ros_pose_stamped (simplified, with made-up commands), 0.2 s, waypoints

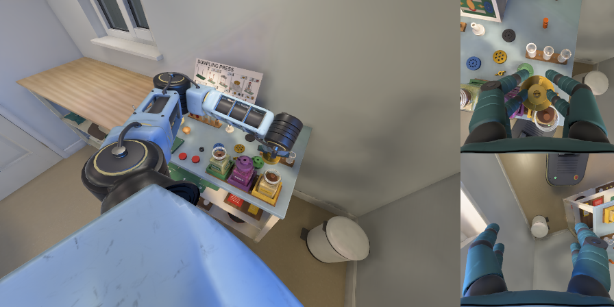R 343 -335 413, 0 0 -100, 0 100 0, 112, tips 19 -66 131, 19 66 131, -19 66 131, -19 -66 131. L 465 220 199, 47 26 -84, 49 -87 0, 23, tips 19 20 131, 19 -20 131, -19 -21 131, -19 21 131. Base. Head 48 52. Camera 103 56 632, 41 46 -79, 74 -67 0
right_pose: {position: {x: 0.3427, y: -0.3353, z: 0.4129}, orientation: {x: 0.000, y: 1.000, z: 0.000, w: 0.001}}
right_gripper: {position: 0.1117}
right_thumb: {thumb_x: 0.0186, thumb_y: -0.0659, thumb_z: 0.1311}
right_index: {index_x: 0.0186, index_y: 0.0657, index_z: 0.1312}
right_middle: {middle_x: -0.0186, middle_y: 0.0657, middle_z: 0.1312}
right_ring: {ring_x: -0.0186, ring_y: -0.0658, ring_z: 0.1312}
left_pose: {position: {x: 0.4646, y: 0.2197, z: 0.1989}, orientation: {x: -0.930, y: -0.241, z: -0.270, w: 0.069}}
left_gripper: {position: 0.0235}
left_thumb: {thumb_x: 0.0185, thumb_y: 0.0199, thumb_z: 0.1312}
left_index: {index_x: 0.0186, index_y: -0.0198, index_z: 0.1310}
left_middle: {middle_x: -0.0186, middle_y: -0.0207, middle_z: 0.1312}
left_ring: {ring_x: -0.0186, ring_y: 0.0206, ring_z: 0.1312}
base: {forward: 0.0000, left: 0.0000, turn_left: 0.000}
head: {pan: 0.837, tilt: 0.907}

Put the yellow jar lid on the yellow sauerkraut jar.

right_pose: {position: {x: 0.3427, y: -0.3353, z: 0.4129}, orientation: {x: 0.000, y: 1.000, z: 0.001, w: 0.000}}
right_thumb: {thumb_x: 0.0186, thumb_y: -0.0658, thumb_z: 0.1312}
right_ring: {ring_x: -0.0186, ring_y: -0.0657, ring_z: 0.1312}
left_pose: {position: {x: 0.4308, y: 0.1804, z: 0.1943}, orientation: {x: -0.930, y: -0.241, z: -0.269, w: 0.069}}
left_gripper: {position: 0.0237}
left_thumb: {thumb_x: 0.0185, thumb_y: 0.0197, thumb_z: 0.1312}
left_index: {index_x: 0.0186, index_y: -0.0201, index_z: 0.1311}
left_middle: {middle_x: -0.0186, middle_y: 0.0163, middle_z: 0.1111}
left_ring: {ring_x: -0.0186, ring_y: -0.0162, ring_z: 0.1122}
